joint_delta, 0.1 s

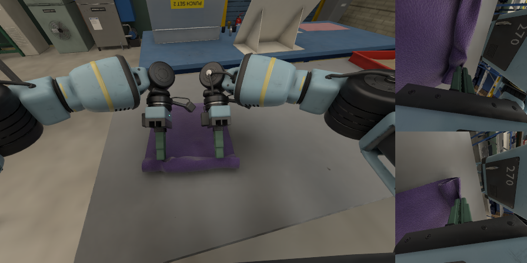R joints 128 16 -100 74 -42 109 -29, 441 -74 50, -77 -1 -64, -64 0 77, 3. L joints 127 17 -98 75 137 -110 -28, 443 83 52, -76 1 -65, -65 0 76, 3. Torso joints 280. Base. Head -3 48. Camera 230 -4 379, 67 -3 -74, -5 -100 0

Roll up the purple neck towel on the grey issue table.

R499495500487498506494499 L498494501485497493493499 B500500500
